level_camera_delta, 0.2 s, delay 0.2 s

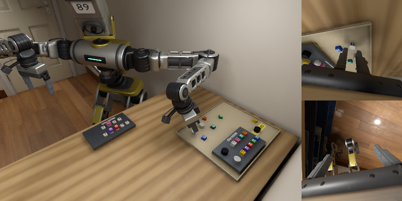R -497 425 663, 0 100 0, -95 0 32, 110. L 177 515 513, 42 90 10, -22 0 98, 22. Base. Camera 563, 0 59 80, 100 0 0

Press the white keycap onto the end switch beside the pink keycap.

R500500500 L500511500501504501500 B500500500
